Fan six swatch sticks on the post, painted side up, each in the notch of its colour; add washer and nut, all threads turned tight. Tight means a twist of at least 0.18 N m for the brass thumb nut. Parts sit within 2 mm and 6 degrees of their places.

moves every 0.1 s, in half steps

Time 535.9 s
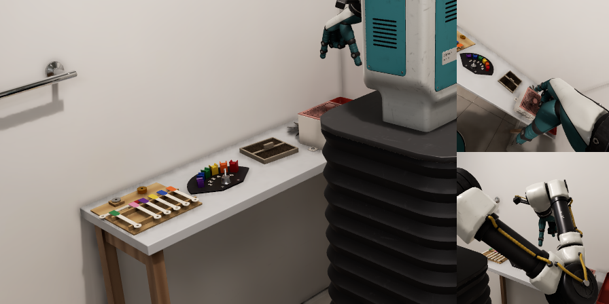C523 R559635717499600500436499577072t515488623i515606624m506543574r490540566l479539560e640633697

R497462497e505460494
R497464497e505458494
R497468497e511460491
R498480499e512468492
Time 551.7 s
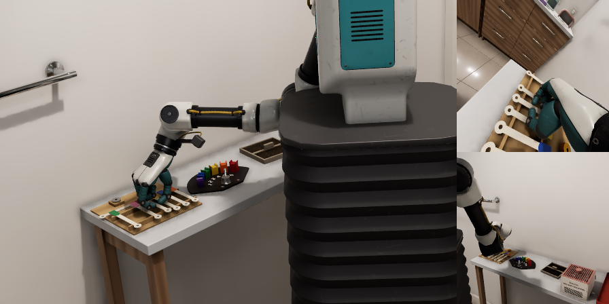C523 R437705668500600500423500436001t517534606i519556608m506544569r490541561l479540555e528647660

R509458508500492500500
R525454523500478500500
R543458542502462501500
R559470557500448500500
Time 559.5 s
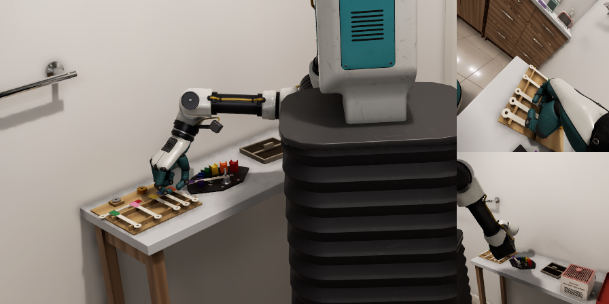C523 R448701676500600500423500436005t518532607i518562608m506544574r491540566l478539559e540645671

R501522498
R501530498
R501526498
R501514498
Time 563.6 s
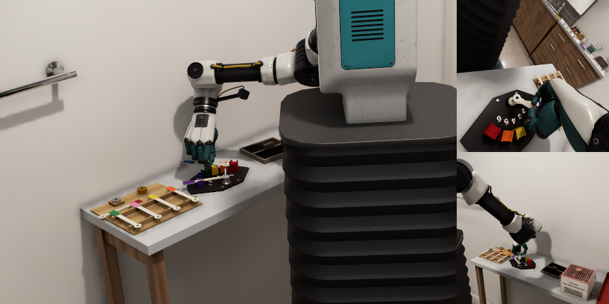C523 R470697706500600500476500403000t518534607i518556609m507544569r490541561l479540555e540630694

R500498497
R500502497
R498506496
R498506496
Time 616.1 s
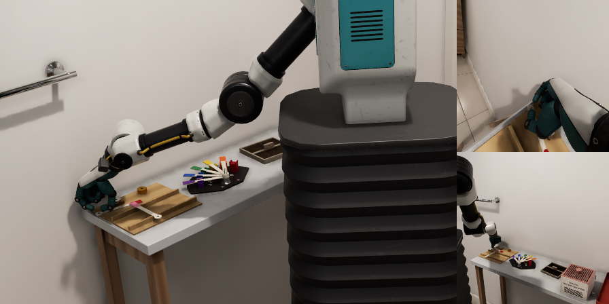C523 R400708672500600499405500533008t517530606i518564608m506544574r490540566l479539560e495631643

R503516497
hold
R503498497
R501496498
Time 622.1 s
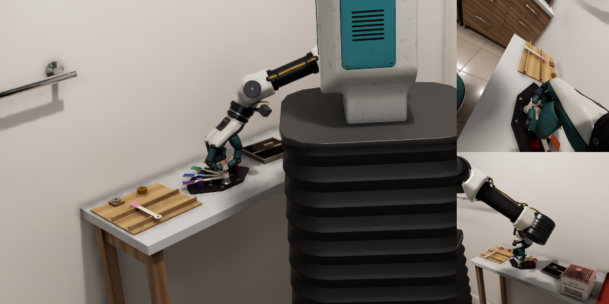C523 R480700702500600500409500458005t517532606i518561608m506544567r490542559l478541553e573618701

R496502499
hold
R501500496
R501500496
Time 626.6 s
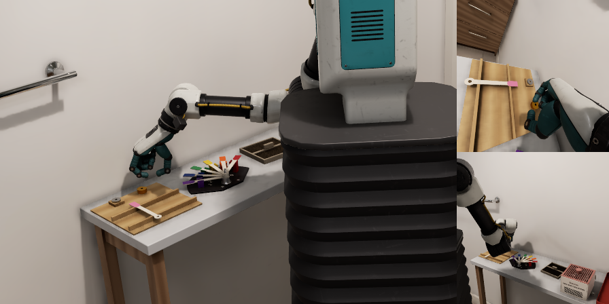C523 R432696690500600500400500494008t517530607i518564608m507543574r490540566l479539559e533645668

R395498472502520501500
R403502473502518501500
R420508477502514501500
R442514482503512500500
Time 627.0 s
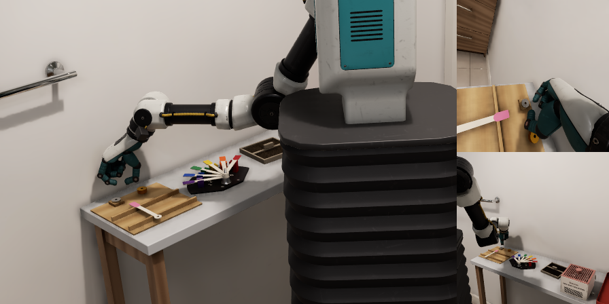C523 R413698685500600500400500506008t517530607i518564608m507543574r490540566l479539559e513641657

R464518490
R482516493500504500500
R494512498
R500506497
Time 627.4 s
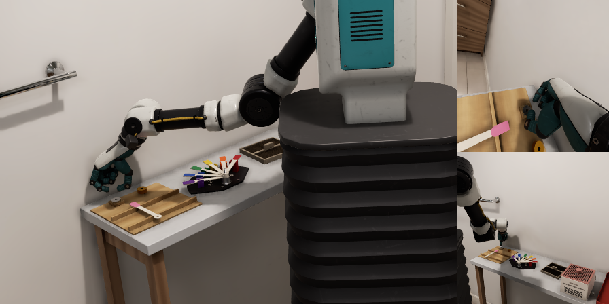C523 R409701684501600500400501508008t517530607i518564608m507543574r490540566l479539559e506638655

hold
hold
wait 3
R504494498
hold
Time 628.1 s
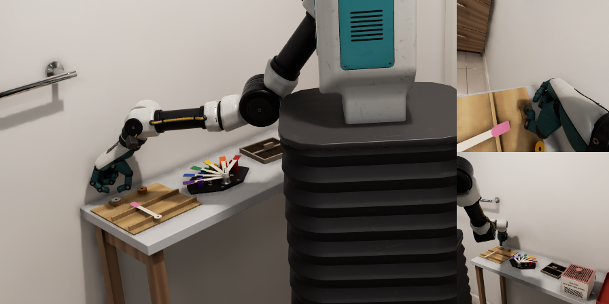C523 R410701684500600500400500508008t517530607i518564608m507543574r490540566l479539559e506638655

hold
hold
R503502500t499494500i499506500
R503510500t499493500i499507500
R503522500
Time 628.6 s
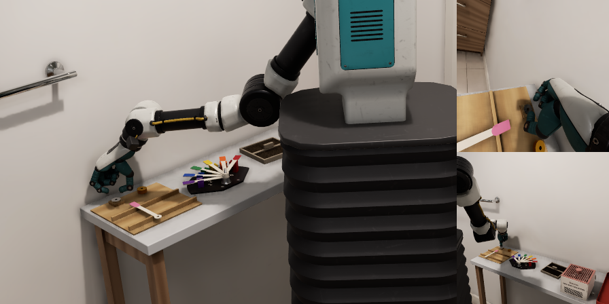C523 R410702684500600500400500508016t517525607i517569608m506543574r490540566l479539559e506638655

R503530500t500498500
R503526500
R501512498
R503502497
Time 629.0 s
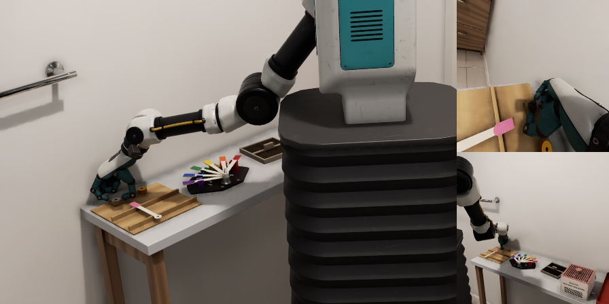C523 R410707685500600500400500508019t517523607i517571608m506543574r490540566l479539559e505637655

R503500497
hold
hold
hold
Rt501505500i501495500
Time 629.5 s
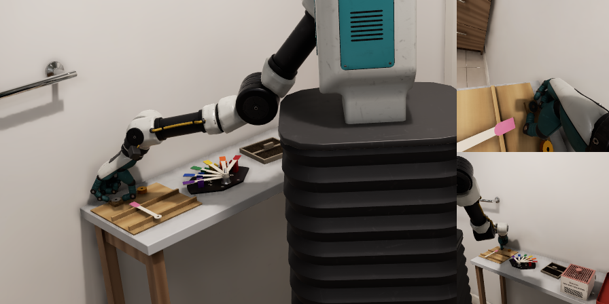C523 R410708685500600500400500508018t517523607i517571608m506543574r490540566l479539559e504637654

hold
Ri500495500
Ri500495500
Rt500501500i501495500
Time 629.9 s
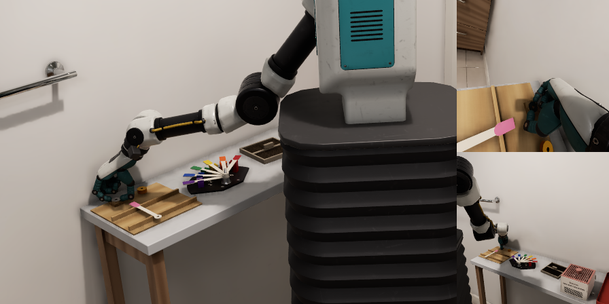C523 R410708685500600500400500508010t518528607i518564608m507543574r490540566l479539559e504637654

Rt500502500i501495500
Rt499499499i500499499
Rt500501499i500499499m500500497r500500498l500501498
Rr500500497l501501498
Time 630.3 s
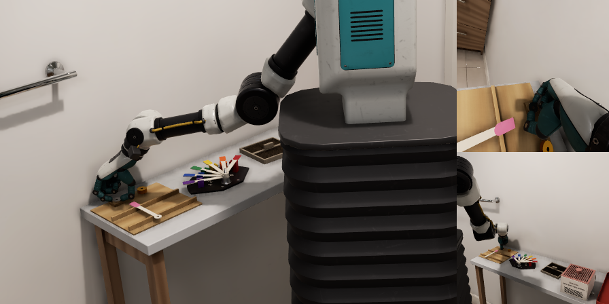C523 R410708685500600500400500508010t517528606i518563607m507543573r490540565l478539558e504637654

Rt500504499i500497499m500500497r500500497l501501497
Rt500503499m500500497r500500497
Rm500500497r500501498l500501498
Rt500502499
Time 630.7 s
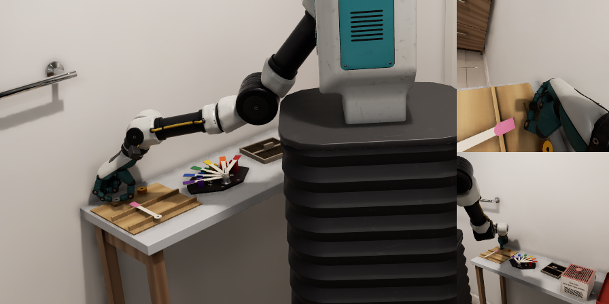C523 R410708685500600500400500508009t518529607i518563608m507543569r490541561l479540555e504637654

R501496498
R501490498
R504480498
R506466500
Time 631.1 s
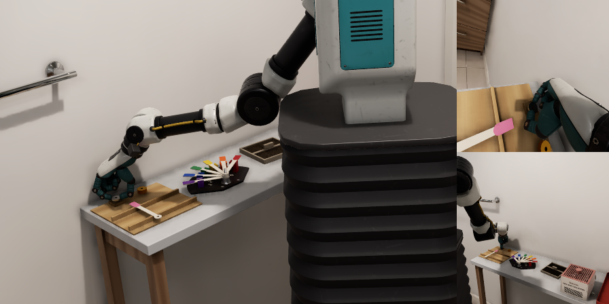C523 R410706685500600500400500508009t518529607i518563608m507543568r490541561l479541555e505637655

R513456500
R532450506
R558454512
R584466518
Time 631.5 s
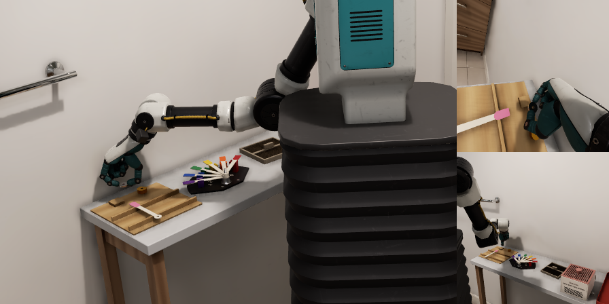C523 R418697686500600500400500508009t518529607i518563608m507543568r490541561l479541555e514642657

R598480520500500500500
R607492522
R607496522
R608498523r500500499
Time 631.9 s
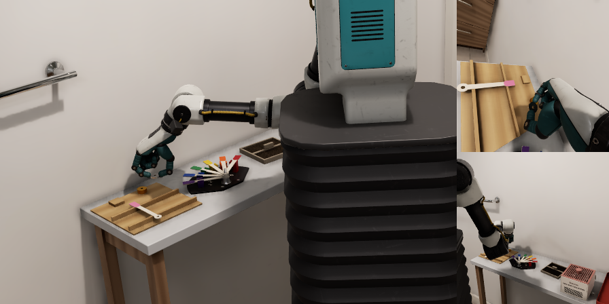C523 R438696691500600500400500509009t518529607i518563608m507543568r490541561l479541555e535647665

R607498522t500503498m500501499l500500499
R606496524m500501498r500501498
R606498524
R607498525i501495498
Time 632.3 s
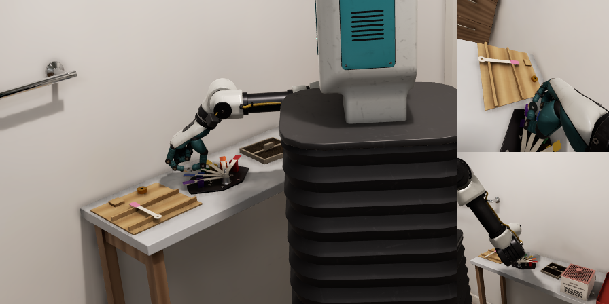C523 R459696696500600500400500508010t518529607i518563608m507544567r490542559l478541554e559643677

R604500522t500502499i501496499
R592498518t500501499m500500501
R575500513r500499501
R553502511
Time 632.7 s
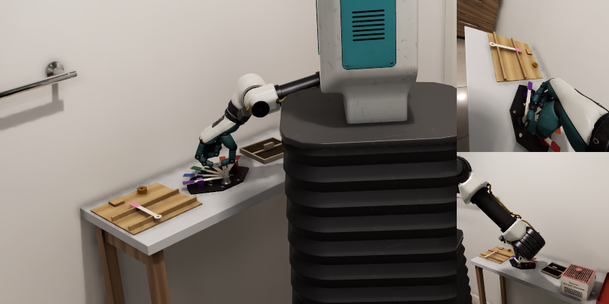C523 R477696700500600500400500508010t518529607i518563609m507544567r490541560l478541554e577629690

R538504508l500500501
R520502504
R512502502
hold
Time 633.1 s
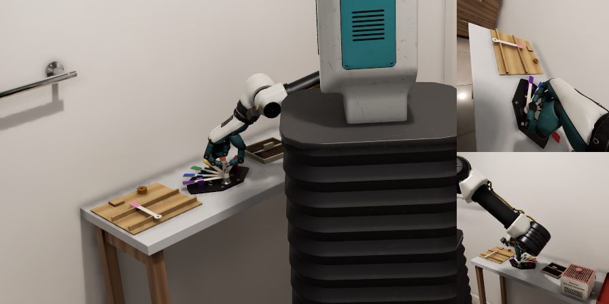C523 R481697701500600500400500508010t518529607i518563609m507544567r490541560l478541555e581624693

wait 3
R498498499
R497500500
R496500499
hold
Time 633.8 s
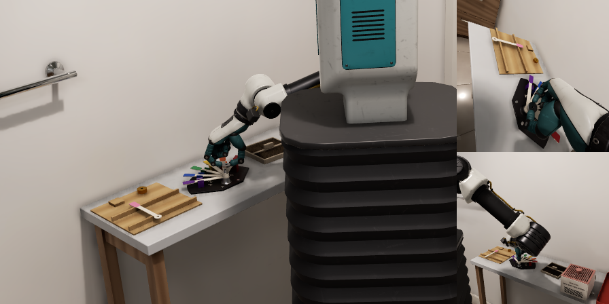C523 R481698701500600500400500508010t518529607i518563609m507544567r490541560l478541555e581624693

hold
hold
R497502500
R496506502
R495508503
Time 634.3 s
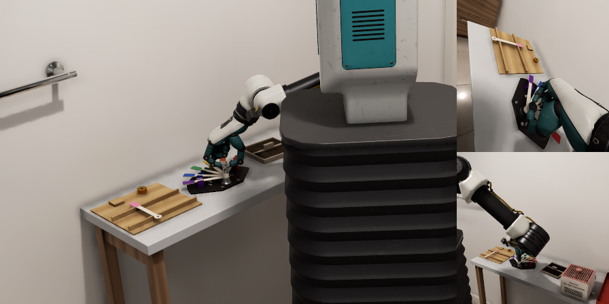C523 R481698702500600500400500508010t518529607i518563609m507544567r490541560l478541555e580625692

R496506502
R496504502
R496502502
R496502502
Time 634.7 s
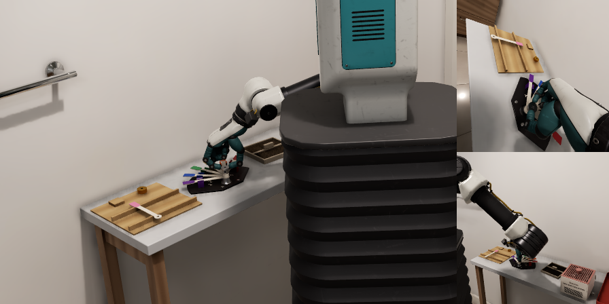C523 R480700703500600500400500508010t518529607i518563609m507544567r490541560l478541555e580627691

R496502502500502500500
R497502497
hold
R500500497
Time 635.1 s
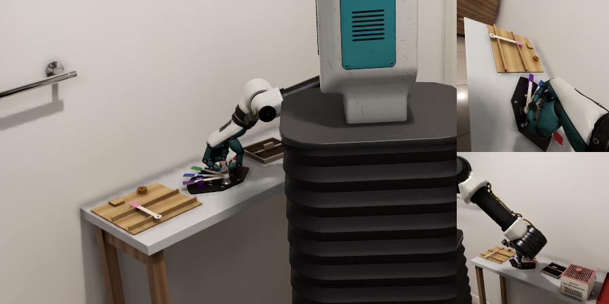C523 R480701703500600500400500509010t518529607i518563609m507544567r490541560l478541555e579628690

R500500497
R501500498
hold
R499498502
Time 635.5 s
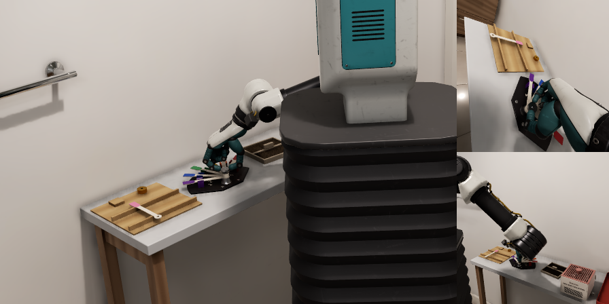C523 R480701703500600500400500509010t518529607i518563609m507544567r490541560l478541555e579628690

R497498500
R497498497
R498500496
hold
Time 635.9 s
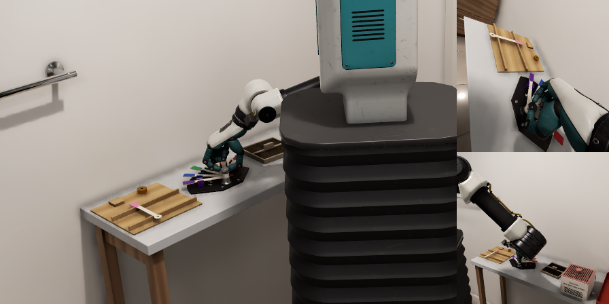C523 R480701703500600500400500509010t518529607i518563609m507544567r490541560l478541555e579628690

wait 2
R498498499
R498500499
hold
R498500499
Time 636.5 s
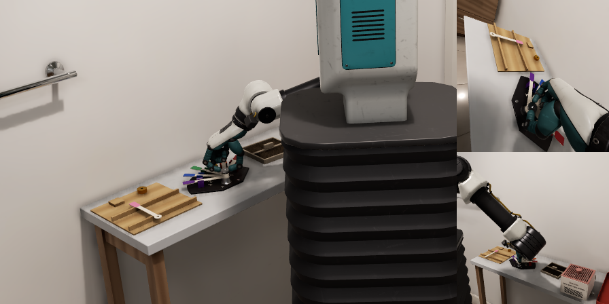C523 R480702703500600500400500509010t518529607i518563609m507544567r490541560l478541555e579628689

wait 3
Rt500501500i500498499
Rt499500500i500499500
Rt500498500i500502500
Rt500495500i500505500
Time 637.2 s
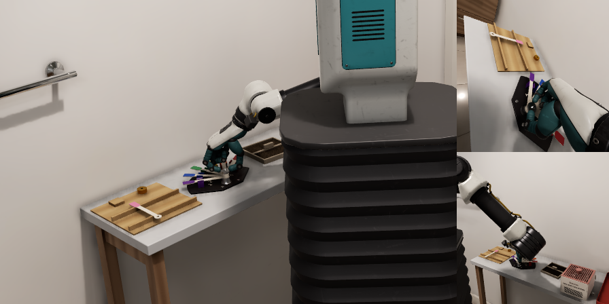C523 R480702703500600500400500509010t518528607i518563609m507544567r490541560l478541555e579628689

Rt500496500i499506500m500500501r500500501l500500501
Rm500499504r500500502l500500502
Rt499500499i499501499m500499505r500499504
Ri500500499m500500504l500500502
